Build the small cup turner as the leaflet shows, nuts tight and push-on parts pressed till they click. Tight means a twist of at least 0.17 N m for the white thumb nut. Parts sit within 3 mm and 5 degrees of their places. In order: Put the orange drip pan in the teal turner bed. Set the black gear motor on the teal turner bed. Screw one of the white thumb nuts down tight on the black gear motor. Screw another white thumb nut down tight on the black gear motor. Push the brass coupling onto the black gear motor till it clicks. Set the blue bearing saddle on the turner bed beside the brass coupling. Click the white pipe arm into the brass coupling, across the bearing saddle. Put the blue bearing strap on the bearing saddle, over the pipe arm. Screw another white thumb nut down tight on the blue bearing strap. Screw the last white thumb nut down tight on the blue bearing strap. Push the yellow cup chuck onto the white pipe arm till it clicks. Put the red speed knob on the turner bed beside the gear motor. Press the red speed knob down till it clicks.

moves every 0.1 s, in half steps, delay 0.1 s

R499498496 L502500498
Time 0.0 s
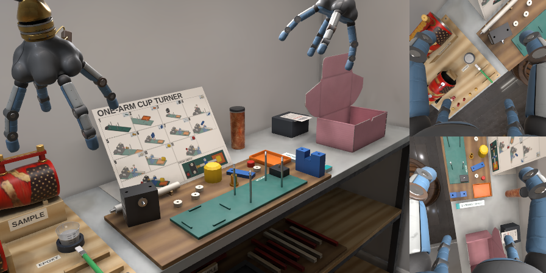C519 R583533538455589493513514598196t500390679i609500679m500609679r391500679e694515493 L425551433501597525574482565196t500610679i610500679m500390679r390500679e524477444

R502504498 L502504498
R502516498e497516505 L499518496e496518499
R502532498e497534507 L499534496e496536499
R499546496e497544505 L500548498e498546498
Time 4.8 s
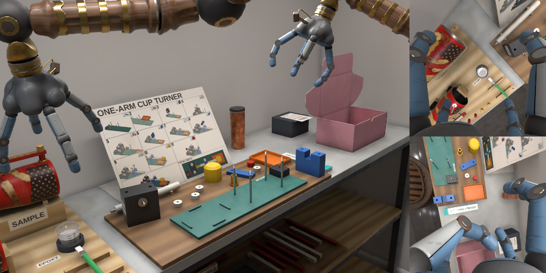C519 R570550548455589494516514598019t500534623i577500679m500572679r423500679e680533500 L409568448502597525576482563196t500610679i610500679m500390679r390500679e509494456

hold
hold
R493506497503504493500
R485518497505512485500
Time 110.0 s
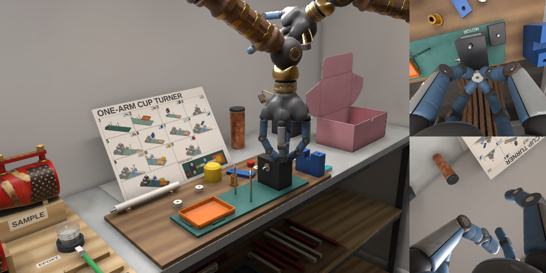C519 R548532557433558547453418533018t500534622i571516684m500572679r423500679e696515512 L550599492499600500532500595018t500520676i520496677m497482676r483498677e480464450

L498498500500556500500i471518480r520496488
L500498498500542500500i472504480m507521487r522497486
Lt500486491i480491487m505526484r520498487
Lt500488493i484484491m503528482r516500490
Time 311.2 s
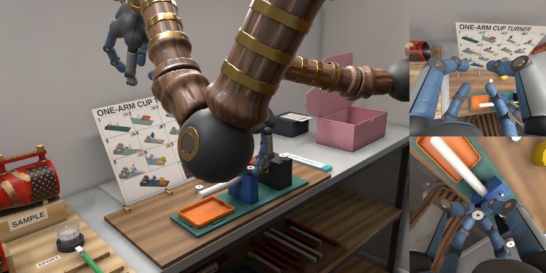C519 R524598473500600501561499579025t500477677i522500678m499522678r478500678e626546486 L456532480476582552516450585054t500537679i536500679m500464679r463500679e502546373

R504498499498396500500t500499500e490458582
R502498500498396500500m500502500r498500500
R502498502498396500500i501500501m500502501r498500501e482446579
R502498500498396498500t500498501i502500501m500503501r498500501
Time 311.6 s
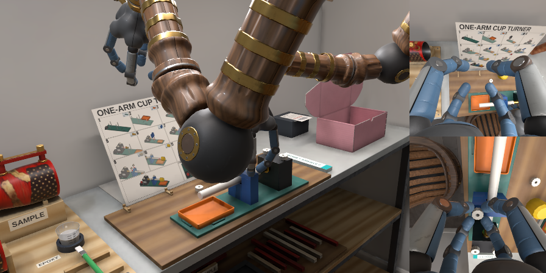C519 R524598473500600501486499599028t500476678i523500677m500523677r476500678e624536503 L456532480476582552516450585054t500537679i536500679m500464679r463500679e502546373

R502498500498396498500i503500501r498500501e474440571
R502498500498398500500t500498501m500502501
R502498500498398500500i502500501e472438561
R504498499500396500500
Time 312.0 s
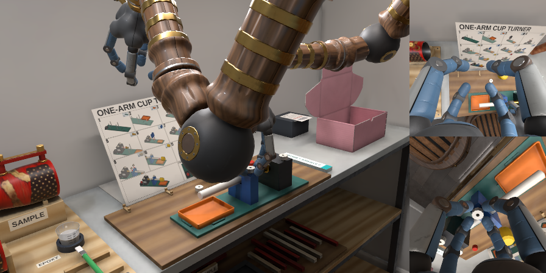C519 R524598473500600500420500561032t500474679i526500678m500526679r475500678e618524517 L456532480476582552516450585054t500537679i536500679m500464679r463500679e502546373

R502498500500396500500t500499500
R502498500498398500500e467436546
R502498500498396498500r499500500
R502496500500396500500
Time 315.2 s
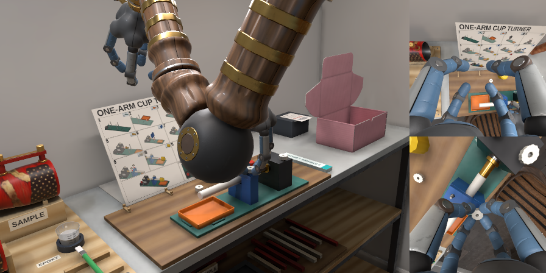C519 R524598473500600500531500405019t500481677i518499677m501519678r480500677e594482535 L456532480476582552516450585054t500537679i536500679m500464679r463500679e502546373

R502498500500604502500
R502496500500606502500
R502496500500606500500e534554489
R502498502500604500500
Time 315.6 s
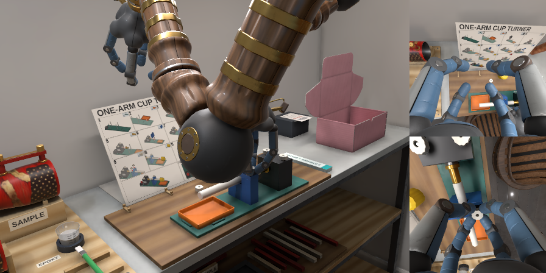C519 R524598473500600499454499411019t500481677i518499677m501519678r480500677e602494533 L456532480476582552516450585054t500537679i536500679m500464679r463500679e502546373

R502498502502604500500
R502496500502604500500e532558479
R502496502500606500500
R504498501500608500500e535560470
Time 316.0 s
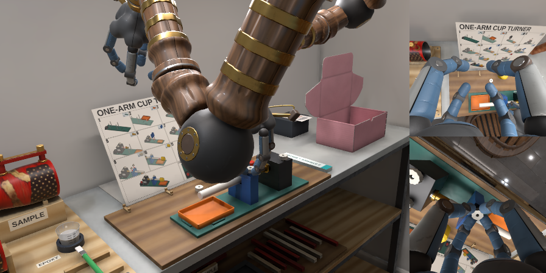C519 R524598473500600500408500461019t500481677i519499677m501519678r481500677e608503530 L456532480476582552516450585054t500537679i536500679m500464679r463500679e502546373

R504498501500610500500
R504496499502610500500
R504496499502610500500e531564453
R504496499502610500500
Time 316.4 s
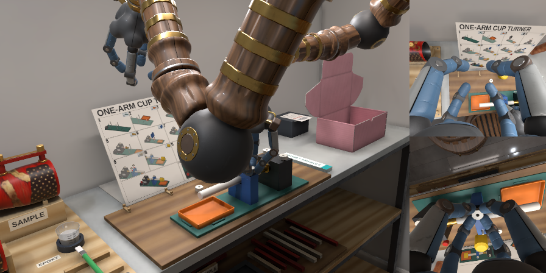C519 R524598473500600500414501551019t500481677i519499678m501519678r481501677e617521519 L456532480476582552516450585054t500537679i536500679m500464679r463500679e502546373

R504496499500610500500e527560443
R504496499502608502500
R504496499502608502500e523558432
R504496499502610500500
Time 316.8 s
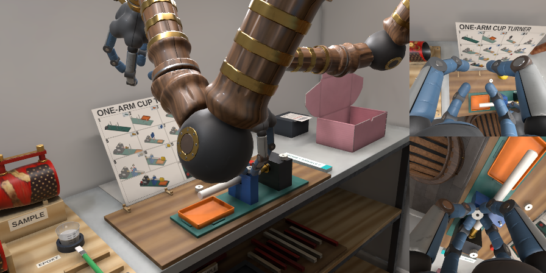C519 R524598473500600500480500598019t500480678i519499678m501518678r481500677e623535505 L456532480476582552516450585054t500537679i536500679m500464679r463500679e502546373

R504496499500610500500e513550424
R504496499502608500500
R504496499502608500500i480503489m498481489r518499490e506540421
R504496497502610502500
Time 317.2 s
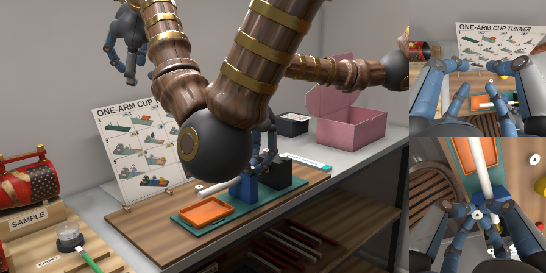C519 R524598473501600499550500587019t500480678i519499678m501518677r481500677e626543492 L456532480476582552516450585054t500537679i536500679m500464679r463500679e502546373

R504496497502610502500e501530426
R504496497502592500500
R504496497502548500500t500511494i482502489m499482490r517500490
hold
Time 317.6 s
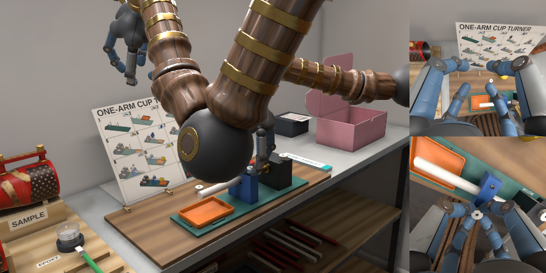C519 R524598473500600499595500530019t500480678i518499678m500518677r480499677e626551474 L456532480476582552516450585054t500537679i536500679m500464679r463500679e502546373

hold
R502498498500494502500t500509495i485501492m500486492r514501492
R502498498500482502500t500504498i494501497m500494497r506500497
R502498498500448500500t500499500i501500500m500501500r500501500e496486540
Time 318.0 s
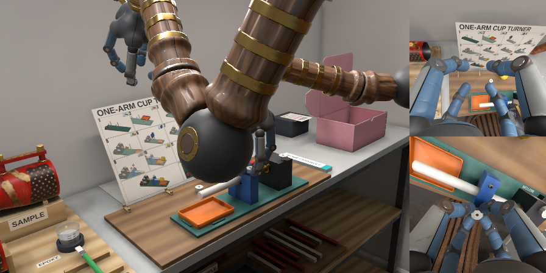C519 R524598473500600500594500534019t500479678i519500678m500518678r480499678e627551475 L456532480476582552516450585054t500537679i536500679m500464679r463500679e502546373

R502498498500412500500t500499500i501500500r499500500e495476566
R504498497500396500500t500498500i501500500m500501500r498500500e495468577
R504498497500396500500t500498500i501499500m500502500r498500500e494464581
R502498498498396500500t500497500i502499499m501503500r497500500
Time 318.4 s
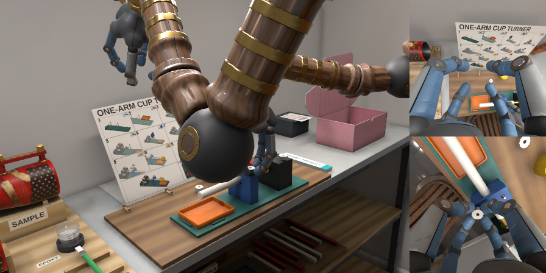C519 R525598473500600501548499587025t500477678i522501679m499521678r478499678e626544490 L456532480476582552516450585054t500537679i536500679m500464679r463500679e502546373

R502498500498396500500t500499500m501502499r498500500e486454581
R502498500498398500500
R502498502498398500500e479444576
R502498500498396498500t500499500i502500500m500502500
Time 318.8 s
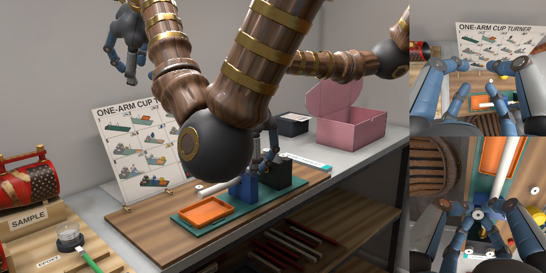C519 R524598472500600501472499596028t500476678i523500678m500523677r476499678e623534506 L456532480476582552516450585054t500537679i536500679m500464679r463500679e502546373

R502498500500396498500i502500501m500502501r499501500e473438567
R502498500498398500500i502500501m500502501r498501501
R502498500498398500500t500499501i502500501m500502501e471436557
R502498500498396500500
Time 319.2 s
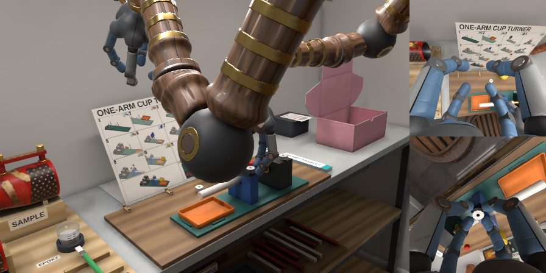C519 R525599473500600501413500548031t500475678i525500678m500525678r475499678e617520520 L456532480476582552516450585054t500537679i536500679m500464679r463500679e502546373

R502496500500396500500
R502498500500396500500t500499500e465436538
R502498500498396498500m500501500
R502498500498398498500
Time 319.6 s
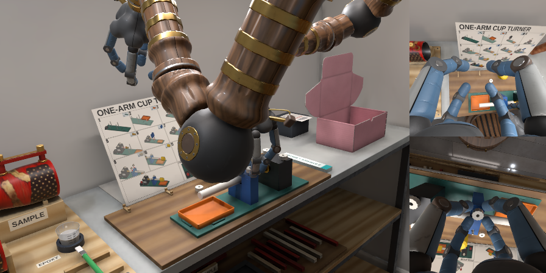C519 R525598473500600500404500472033t500473679i526500679m500526678r474499679e610507529 L456532480476582552516450585054t500537679i536500679m500464679r463500679e502545373

R502498500500398500500r499501500e463438526
R502498500500396500500
R502498500500396500500r499500500
R502498500498396500500e462440514
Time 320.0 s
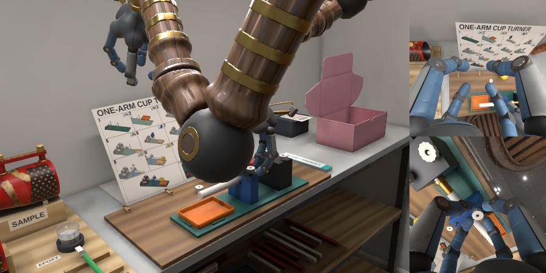C519 R524598473500600500452500412034t500473679i526500679m500526678r474500679e602494533 L456532480476582552516450585054t500537679i536500679m500464679r463500679e502546373

R502496500500396500500
R502496500500398500500
R504498499500398500500
R502498500500396500500e461446500
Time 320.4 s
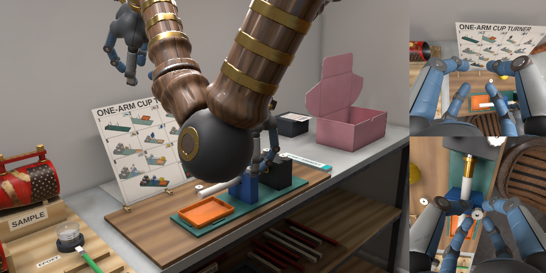C519 R524598473500600500528500404034t500473679i526500679m500526678r473500679e594482535 L456532480476582552516450585054t500537679i536500679m500464679r463500679e502546373

R502498500500396500500
R502498500500396500500
R504498499500396498500e466454493
R504498499500398500500
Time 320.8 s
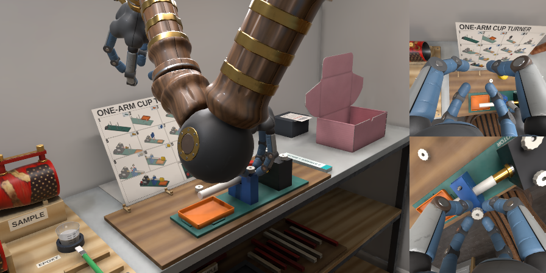C519 R525598473500600500588500453034t500473679i526500679m500526678r473500679e586470534 L456532480476582552516450585054t500537679i536500679m500464679r463500679e502546373

R502498500500404500500e470456492
R502498500500440500500
R502498500500480500500
hold
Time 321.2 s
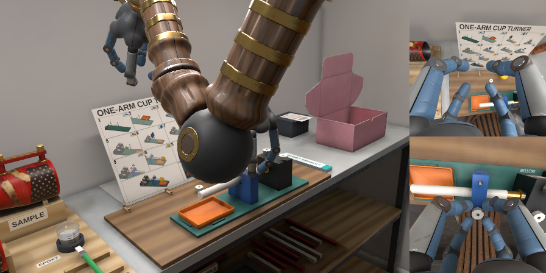C519 R524598473500600500600500497034t500473679i526500679m500526678r473500679e581464533 L456532480476582552516450585054t500537679i536500679m500464679r463500679e502546373

hold
R502498502498506500500t500505500i496500500m500496500r505500500
R502498502500510500500
R502500500500516500500t500505500i495500500m500496500r505500500
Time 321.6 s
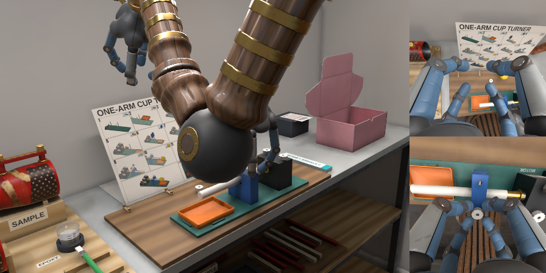C519 R524598473500600500600500493028t500477679i523500679m500524679r476500679e582465533 L456532480476582552516450585054t500537679i536500679m500464679r463500679e502546373

R504500497500524500500t500502499i497500499m500498499r502500499
R504498499500554500500t500507496i490500495m500490495r510500495
R504498499500584500500t500512493i483501490m500483491r517500490e526536507
R504500499500598500500t500514493i480501489m500481490r519500489
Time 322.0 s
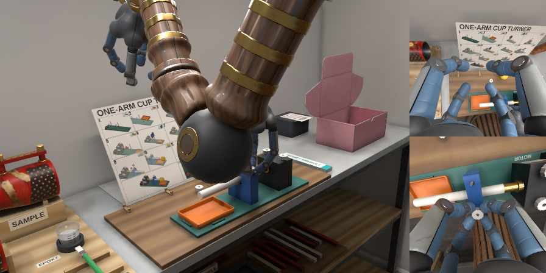C519 R524598473500600500589500455020t500480678i519499677m500519677r480500677e585470534 L456532480476582552516450585054t500537679i536500679m500464679r463500679e502546373

R504498499500602500500t500513493e532544506
R504498499500604500500
R504498499500604500500r518499490
R504498499502604500500e535552499
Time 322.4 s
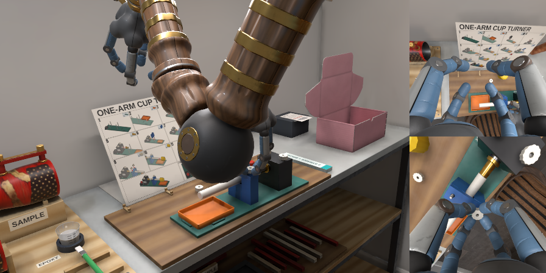C519 R524598473500600499532499405019t500481678i519499677m500519677r481500677e593481535 L456532480476582552516450585054t500537679i536500679m500464679r463500679e502546373

R504498499502604500500
R504498499500604500500e536552495
R504498499500606502500
R504498499500606502500
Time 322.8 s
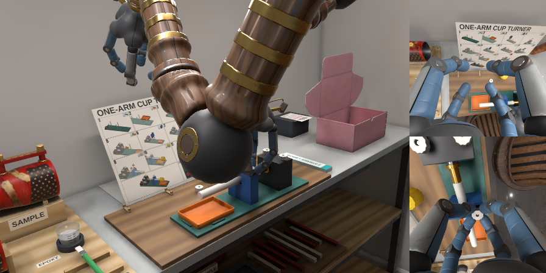C519 R524598473500600500455500411019t500481677i519499677m500519677r481500677e601493534 L456532480476582552516450585054t500537679i536500679m500464679r463500679e502546373

R504498499500604500500e535556482
R504498499500604500500
R504498499502606500500
R504498499500608500500m499482489r518498489e534564468
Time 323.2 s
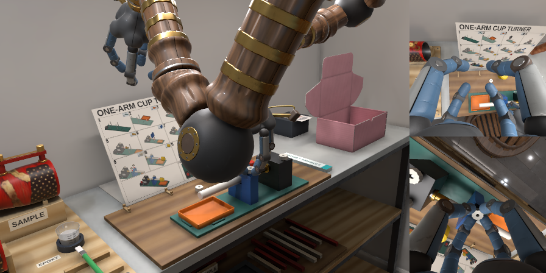C519 R524598473500600500408500461019t500481677i519499677m500519677r481501677e607502531 L456532480476582552516450585054t500537679i536500679m500464679r463500679e502546373

R504498499500610500500
R504496499500610500500e532564459
R504496499500610500500
R504498499502610500500e528562447
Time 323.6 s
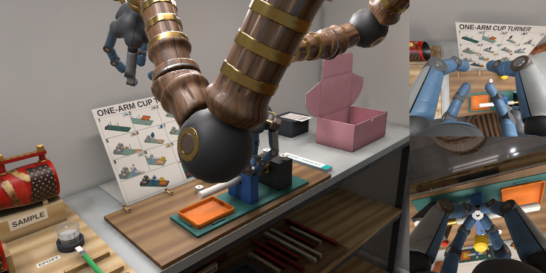C519 R524598473500600499414500550019t500481677i519499678m500519677r481500677e617521520 L456532480476582552516450585054t500537679i536500679m500464679r463500679e502546373

R504496499502610500500
R504496499502608500500r517497491e524560438
R504496499502610500500
R504496499502610500500e518556429
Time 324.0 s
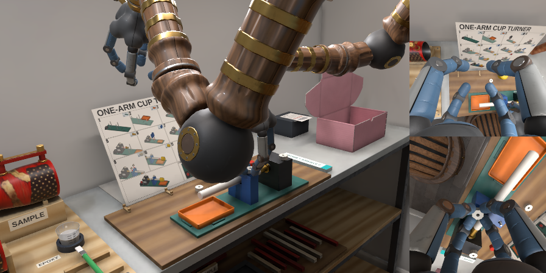C519 R524598473500600499479501598019t500481678i519499678m501519677r481500677e623534505 L456532480476582552516450585054t500537679i536500679m500464679r463500679e502546373

R504496499502610502500
R504496499502608502500e512548422
R504496499500608500500
R504496499502610500500e502536422
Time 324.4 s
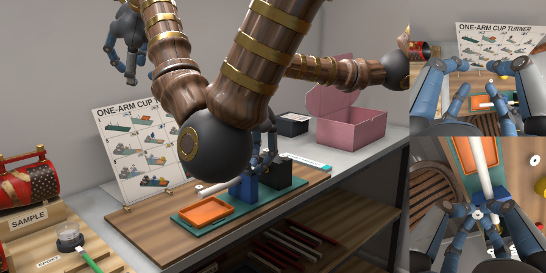C519 R524598473500600499558501582019t500480678i519499678m500519677r481499677e626545488 L456532480476582552516450585054t500537679i536500679m500464679r463500679e502546373

R504496499502610500500
R504496499502592500500e498520441
R504496499502550500500
hold
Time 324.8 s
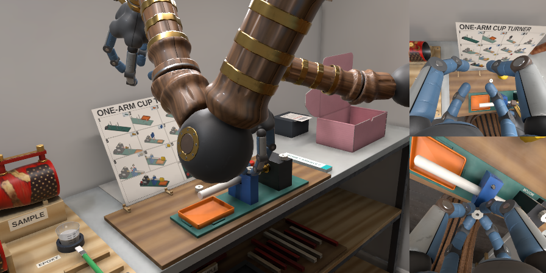C519 R525599473500600499595500531019t500480678i519499678m500518676r481499677e626550475 L456532480476582552516450585054t500537679i536500679m500464679r463500679e502545373

hold
R502498498502492502500t500511494i484502491m499486492r515499491
R502498498502482502500t500505498i493501497m500494497r507500497
R502496498500448500500t500499500i500499500m501500500r499500500e496486540
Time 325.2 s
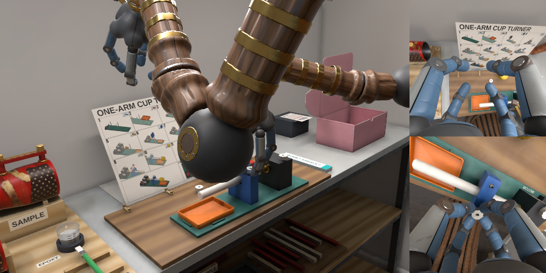C519 R524599473500600500594500535019t500480678i519499678m500519677r480499678e627550475 L456532480476582552516450585054t500537679i536500679m500464679r463500679e502546373

R502498498500414500500t500499500i501499500m501501500e495476566
R502498500500398500500t500498499i501499499m500501499r498500499
R502498500498396500500t500498500i502500499m500501499r498500500e492462581
R504498499498396500500t500497500m500502499r497500500
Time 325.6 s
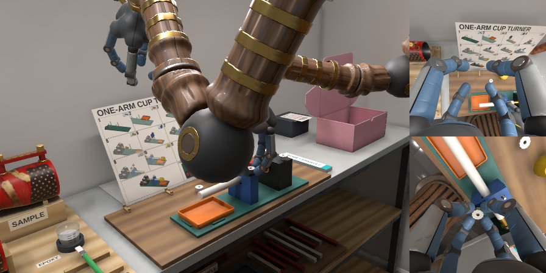C519 R524598473500600501548499588025t500477678i522499678m500522677r478499677e626544490 L456532480476582552516450585054t500537679i536500679m500464679r463500679e502546373

R502498500498396500500t500498500i502500499e486450582
R502498500498396500500i501500500r499500500
R502498502498396500500e477444576
R502498500498398500500i501500501m500501501r499500500
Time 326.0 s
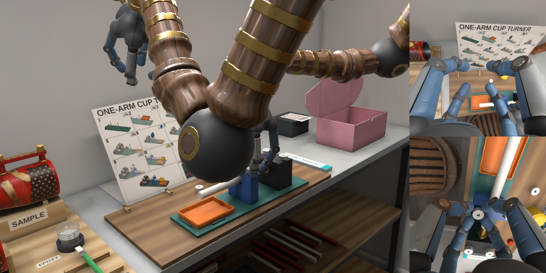C519 R525599472500600500481500598028t500476678i524499677m500523676r476499678e624536503 L456532480476582552516450585054t500537679i536500679m500464679r463500679e502546373

R502498500500398500500e471438565
R502498500500396500500t500499501i502500501m500502502r498501501
R500498502498396498500
R500498500498396498500t500499501m500502501r498501501e465436548
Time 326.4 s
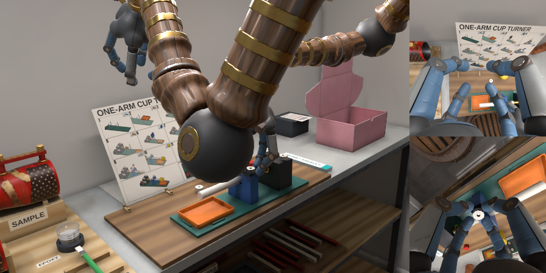C519 R525599473500600501412500547031t500475679i525499678m500525678r475500678e617520520 L456532480476582552516450585054t500537679i536500679m500464679r463500679e502546373

R502496500498398500500t500499500i501501500
R502496500498398500500e465434540
R502498500500396500500
R502498500500396500500
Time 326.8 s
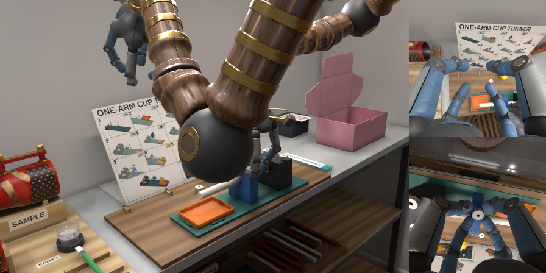C519 R524598473500600500404500471033t500474679i526500679m500526679r474500679e609506529 L456532480476582552516450585054t500537679i536500679m500464679r463500679e502546373

R502498500500396500500e462438524
R502498500500396500500
R502498500498398500500
R502498498498398498500e462442512
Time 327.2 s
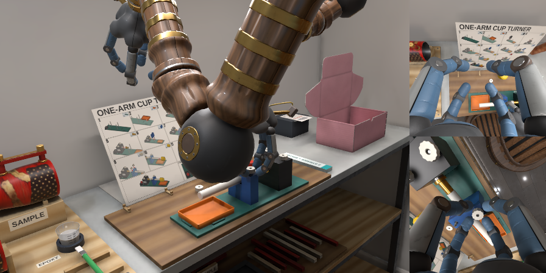C519 R524599473500600500445500417033t500474679i526500679m500526679r474500679e603496533 L456532480476582552516450585054t500537679i536500679m500464679r463500679e502546373

R502498500500396500500
R502498500500396500500
R504498499500396500500e462444504
R502498500500396500500
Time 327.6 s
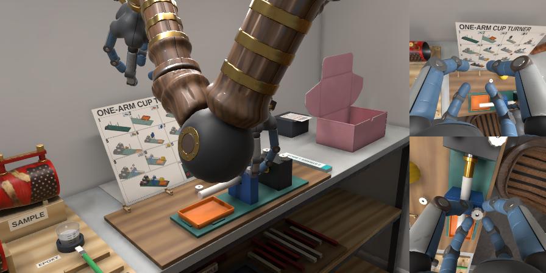C519 R524599473500600500529500404033t500474679i526500679m500526679r474500679e593480535 L456532480476582552516450585054t500537679i536500679m500464679r463500679e502546373

R502498500500398500500
R504498499500398500500
R504498499500396500500e463452491
R502498502500396500500
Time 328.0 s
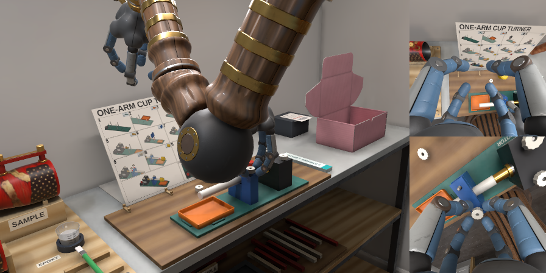C519 R525599472500600500588500453033t500474679i526500679m500526679r474500679e585470534 L456532480476582552516450585054t500537679i536500679m500464679r463500679e502546373

R502498502500404500500
R504498499500440500500
hold
hold
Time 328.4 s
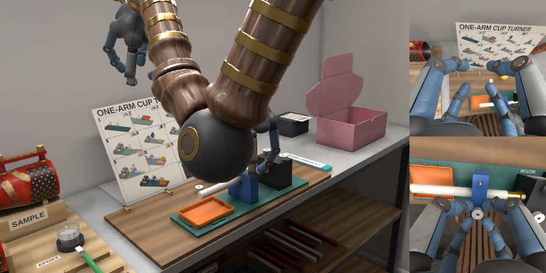C519 R524598473500600500600500498033t500474679i526500679m500526679r474500679e581464533 L456532480476582552516450585054t500537679i536500679m500464679r463500679e502546373

hold
R502500500500504500500t500504500i496500500m500496500r504500500
R500498500500510500500
R502498500500516500500t500504500i496500500m500495500r505500500e502502502
